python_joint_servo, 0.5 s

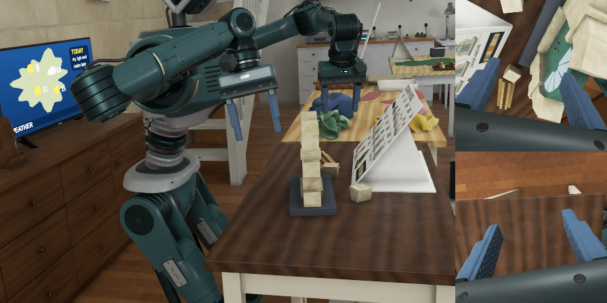R joints 118 89 -92 138 -87 107 -50, 304 -365 289, 19 -19 -96, -98 -14 -17, 66. L joints 108 5 -100 80 109 -100 -1, 440 8 260, -8 24 -97, -96 -30 0, 66. Torso joints 414. Base. Camera 522 -1350 522, -27 93 -26, 96 26 -7
right.servo_j([2.053, 1.558, -1.613, 2.410, -1.514, 1.872, -0.878])
right.gripper.move(0.066)
left.servo_j([1.882, 0.093, -1.748, 1.394, 1.903, -1.738, -0.012])
left.gripper.move(0.066)
torso.move(0.414)
base.move(0.000, 0.000, 0.000)

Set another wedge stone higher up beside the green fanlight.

left.servo_j([1.688, 0.112, -1.874, 1.302, 1.788, -1.552, 0.091])
